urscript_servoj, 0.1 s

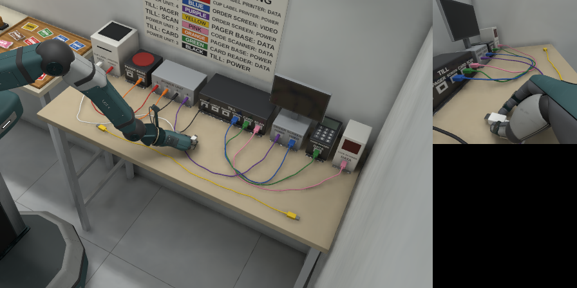R joints -40 67 87 -34 63, 584 483 863, 7 76 -65, 100 -10 0, 5, tips 16 33 124, 16 61 126, 7 44 67. Torso joints 711. Base. Camera 1093 -472 2039, -27 62 -74, 89 46 6
servoj([-0.6929, 1.1740, 1.5253, -0.5854, 1.1016])
rq_move(243)
set_thumb([0.016, 0.033, 0.124])
set_index([0.016, 0.061, 0.126])
set_middle([0.007, 0.044, 0.067])
set_torso([0.711])
set_base([0.000, 0.000, 0.0000])

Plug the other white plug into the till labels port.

servoj([-0.6954, 1.2411, 1.5222, -0.7853, 1.2383])
rq_move(255)
set_thumb([0.017, 0.038, 0.123])
set_index([0.016, 0.056, 0.125])
set_base([0.000, 0.000, 0.0001])
